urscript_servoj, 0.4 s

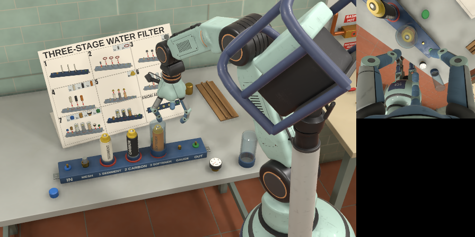R joints 33 17 105 5 52 100, 387 -248 211, 0 0 -100, -71 -70 0, 69, tips 0 -42 146, 37 21 146, -37 21 146. Torso joints 290. Base. Camera -3 930 1266, 23 -72 -65, -95 -30 1
servoj([0.5707, 0.2979, 1.8371, 0.0836, 0.9015, 1.7451])
rq_move(131)
set_thumb([0.000, -0.042, 0.146])
set_index([0.037, 0.021, 0.146])
set_middle([-0.037, 0.021, 0.146])
set_torso([0.290])
set_base([0.000, 0.000, 0.0000])

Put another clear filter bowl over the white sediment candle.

servoj([0.7518, 0.1857, 2.0671, 0.1063, 0.8055, 0.7866])
set_index([0.037, 0.021, 0.147])
set_middle([-0.036, 0.022, 0.146])
